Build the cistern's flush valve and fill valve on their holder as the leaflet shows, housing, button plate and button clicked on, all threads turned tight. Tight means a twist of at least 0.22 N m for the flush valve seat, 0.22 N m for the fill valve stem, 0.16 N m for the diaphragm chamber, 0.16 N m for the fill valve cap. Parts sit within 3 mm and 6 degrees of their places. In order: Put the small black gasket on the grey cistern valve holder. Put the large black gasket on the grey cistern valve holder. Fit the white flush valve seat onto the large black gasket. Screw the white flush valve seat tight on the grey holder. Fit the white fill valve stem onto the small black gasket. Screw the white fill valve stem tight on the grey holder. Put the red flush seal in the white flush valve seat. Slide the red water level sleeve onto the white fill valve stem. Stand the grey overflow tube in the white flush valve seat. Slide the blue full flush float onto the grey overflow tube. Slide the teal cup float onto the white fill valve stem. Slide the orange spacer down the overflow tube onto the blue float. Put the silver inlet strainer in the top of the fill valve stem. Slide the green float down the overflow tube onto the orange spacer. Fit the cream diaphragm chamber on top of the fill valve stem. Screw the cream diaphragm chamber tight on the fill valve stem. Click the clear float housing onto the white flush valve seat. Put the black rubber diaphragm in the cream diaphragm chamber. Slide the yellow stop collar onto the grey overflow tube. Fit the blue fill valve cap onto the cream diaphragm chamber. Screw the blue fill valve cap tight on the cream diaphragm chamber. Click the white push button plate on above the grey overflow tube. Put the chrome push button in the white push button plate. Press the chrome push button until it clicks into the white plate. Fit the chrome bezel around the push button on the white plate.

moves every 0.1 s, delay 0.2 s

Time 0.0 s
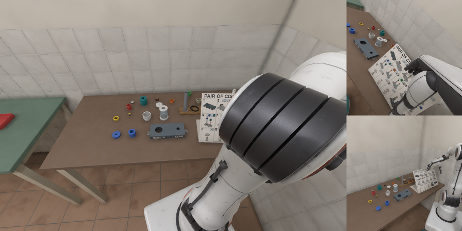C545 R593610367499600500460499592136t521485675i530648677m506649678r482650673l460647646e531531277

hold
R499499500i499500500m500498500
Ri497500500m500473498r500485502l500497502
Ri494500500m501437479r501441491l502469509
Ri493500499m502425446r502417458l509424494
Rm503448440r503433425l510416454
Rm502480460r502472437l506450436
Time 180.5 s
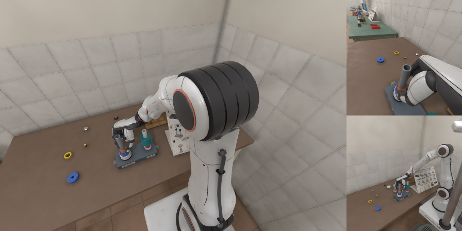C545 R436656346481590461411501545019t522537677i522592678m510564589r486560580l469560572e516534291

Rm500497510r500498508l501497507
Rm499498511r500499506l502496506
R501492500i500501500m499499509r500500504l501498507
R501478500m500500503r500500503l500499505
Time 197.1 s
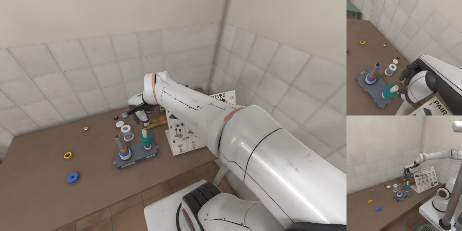C545 R465622357499600499438500578029t521539678i533598680m508581672r486557594l470555585e540536247

Rt500478496i492519495
Rt500492498m501499491
Rm501501494
hold
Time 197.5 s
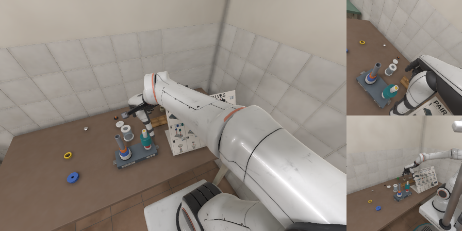C545 R465622357499600499438500578096t521487676i524647677m508561611r486557594l470555585e540536247

R501492503500502501500
R500483507500504501500t500501500i500499500
R499485521499510502500t500507501i500493502
R498495536497515503500t500512501i500489501
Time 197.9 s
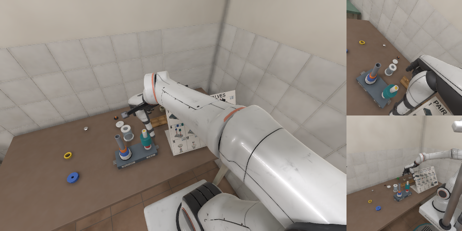C545 R465621357499600499439500579099t521485675i521648676m509562606r486557594l470555585e540536247

R497504547497518504500t500515501i500485501
R497509550498518504500t500513500i500488500
R497511549500518504500t500512500i500488500
R497512549500518504500t500512500i500488500
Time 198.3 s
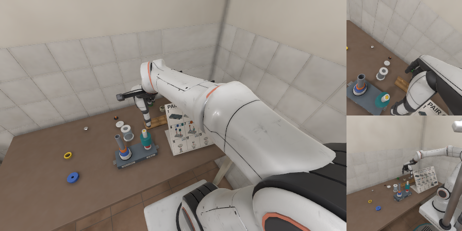C545 R464618371494600496456501590080t522497677i521635678m509562606r486557594l470555585e534533257

R498513548501517505500t500513500i500488500
R498515548501516504500t500511500i500488500
R498516548501516504500t500510500i500488500
R497517548502517504500t500509500i500495500
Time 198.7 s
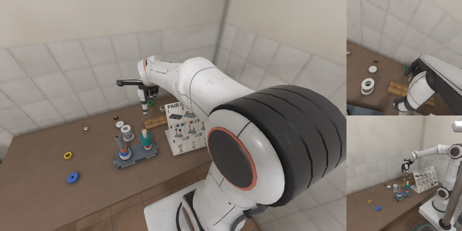C545 R462623392487599496480501598055t522514677i521619678m509562606r486557594l470555585e525531274

R497517546502517504500t500502500i500495500
R497518546502517504500t500502500
R498520546503516504500t500499500i500499500
R498521544503516504500t500505499i500496499m500500498r500501498l500500498
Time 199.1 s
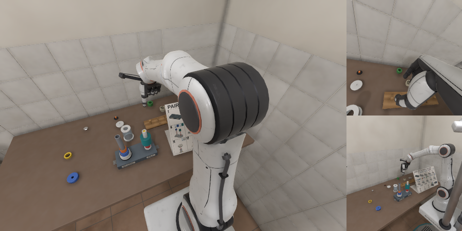C545 R460630412480598499504502600040t522524677i521609678m509562606r486557594l470555585e517534291

R498522543503516504500t500503500i500499500m499500500r500501500l501500500
R497524544503516504500t500504500i500497500m500500499r500500499l500500499
R498526542503516503500t499500500i500501500m500500501r500500501l500500501
R498528539503516503500
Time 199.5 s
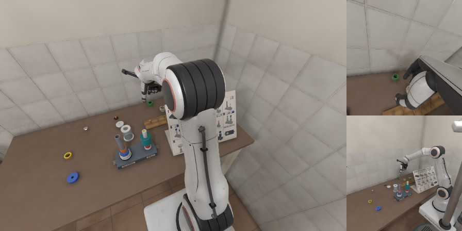C545 R458639432475597505527502596035t522527676i522605678m509562604r486557593l470555584e509540308

R498530536504515503500t500499500
R498533532504514503500
R498534525504513503500
R499532516503510502500
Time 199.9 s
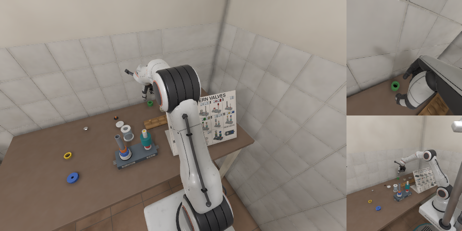C545 R457651450472595513548502588035t521527676i522605678m509562605r486557594l470555585e502551323

R500527508502506501500
R500521502502503500500
R500512499
hold
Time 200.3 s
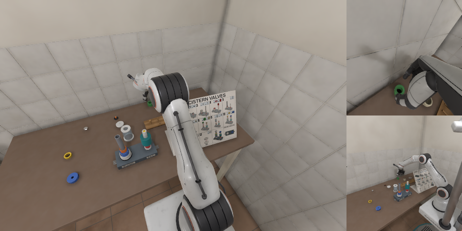C545 R456665459472594519560502580035t522527676i522606678m509562605r486557594l470555585e498561332

hold
hold
hold
hold
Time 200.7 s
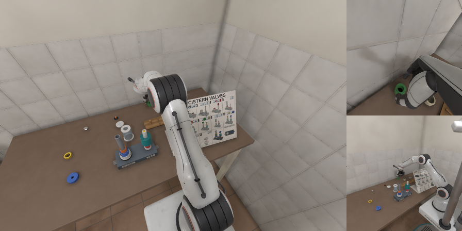C545 R456668459472594521561500579035t522527676i522606678m509562605r486557594l470555585e497562333

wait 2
R501506499
R501514499
R501517499
R500513499t500503500i500499500
R501509499t500505500i500497500
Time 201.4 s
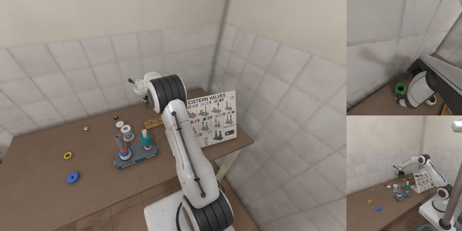C545 R456671459472594521561500579035t522527676i522606678m509562605r486557594l470555585e496563334

R501506499
Rt500504500i500497500
Rt500503500i500497500
Rt500503500i500497500
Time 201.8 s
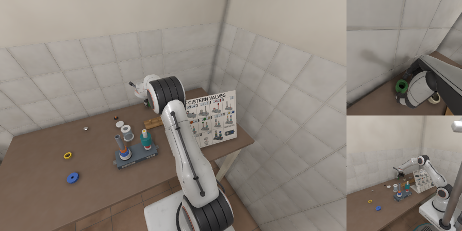C545 R456676459472594521561500579030t522531676i522603678m509562605r486557594l470555585e496565335

Rt500503500i500497500
Rt500503500i500497500
Rt499503500i499497500
Rt499504500i499497500
Rt500499500i500501500
Rt501503499i501497499m500500499r500500499l501500499
